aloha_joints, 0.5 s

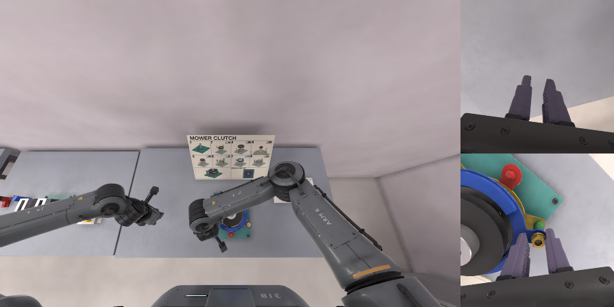R joints 60 -9 -113 97 -76 -32 150, 190 78 107, 0 -1 -100, -74 68 -1, 26. L joints 75 73 -120 130 -56 -31 -72, 239 326 158, 0 0 -100, -50 -87 0, 20. Torso joints 642. Base. Head 0 67. Camera 218 0 901, 39 0 -92, 0 -100 0
[1.303, 1.279, -2.093, 2.271, -0.972, -0.535, -1.250, 0.22, 1.043, -0.149, -1.970, 1.687, -1.332, -0.553, 2.619, 0.28, 0.642, 0.000, 0.000, 0.000, -0.001, 1.169]

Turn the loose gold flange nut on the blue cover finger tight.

[1.304, 1.280, -2.092, 2.272, -0.973, -0.534, -1.250, 0.22, 1.109, -0.182, -2.027, 1.695, -1.270, -0.488, 2.212, 0.28, 0.642, 0.000, 0.000, 0.000, -0.002, 1.169]
